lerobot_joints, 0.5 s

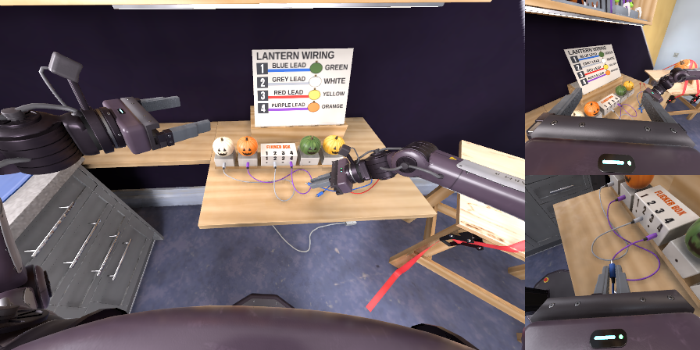R joints 85 67 -99 103 -38 24 -122, 517 -165 77, 19 71 -68, 96 -27 -1, 11. L joints 17 49 28 141 -71 0 -87, 452 168 378, 71 -67 -19, -69 -72 -3, 110. Torso joints 681. Base. Camera 132 3 568, 65 3 -76, 4 -100 0
{"right_j1.pos": 85.1, "right_j2.pos": 67.0, "right_j3.pos": -99.4, "right_j4.pos": 102.9, "right_j5.pos": -38.3, "right_j6.pos": 23.8, "right_j7.pos": -122.2, "right_grip.pos": 10, "left_j1.pos": 17.1, "left_j2.pos": 49.4, "left_j3.pos": 27.9, "left_j4.pos": 141.2, "left_j5.pos": -70.6, "left_j6.pos": -0.1, "left_j7.pos": -87.3, "left_grip.pos": 100, "t1.pos": 680.5, "forward.pos": 0.0, "left.pos": 0.0, "turn_left.pos": 0.0}

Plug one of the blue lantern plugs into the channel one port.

{"right_j1.pos": 84.1, "right_j2.pos": 63.9, "right_j3.pos": -98.9, "right_j4.pos": 113.3, "right_j5.pos": -30.7, "right_j6.pos": -2.1, "right_j7.pos": -99.2, "right_grip.pos": 0, "left_j1.pos": 17.4, "left_j2.pos": 49.6, "left_j3.pos": 27.8, "left_j4.pos": 141.1, "left_j5.pos": -70.6, "left_j6.pos": -0.1, "left_j7.pos": -87.1, "left_grip.pos": 100, "t1.pos": 679.4, "forward.pos": 0.0, "left.pos": 0.0, "turn_left.pos": 0.0}
